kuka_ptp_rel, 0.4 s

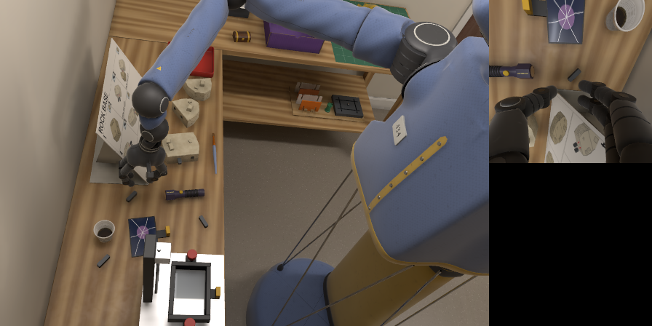R joints 81 39 -101 101 -72 -19 145, 768 -211 104, 16 -4 -99, 98 10 15, 37, tips 0 -35 177, 15 23 178, -15 25 179. Torso joints 851. Base. Camera 722 578 1290, -20 -58 -79, -98 8 18

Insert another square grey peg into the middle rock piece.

PTP_REL {A1 -2.55, A2 -5.01, A3 2.37, A4 -12.03, A5 -2.07, A6 8.42, A7 6.70}
GRIP(12.1)
SET_thumb({thumb_x 0.0, thumb_y 14.5, thumb_z -3.9})
SET_index({index_x 0.0, index_y -14.3, index_z -2.9})
SET_middle({middle_x 0.0, middle_y -14.0, middle_z -3.9})
SET_torso({t1 1.0})
